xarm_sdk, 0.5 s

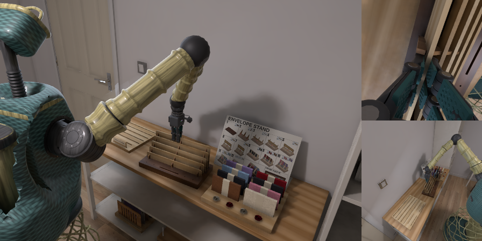R 684 -356 941, -1 -1 -100, -98 17 1, 6. Base. Camera -594 -806 1744, 84 28 -45, 33 -94 3
arm.set_servo_cartesian([684.3, -355.6, 940.8, 179.3, -0.4, -100.0])
arm.set_gripper_position(43)
base.move(0.0, 0.0, 0.0)

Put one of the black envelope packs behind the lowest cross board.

arm.set_servo_cartesian([683.5, -354.4, 939.0, 179.3, -0.4, -100.0])
arm.set_gripper_position(121)
base.move(0.1, 0.0, 0.0)
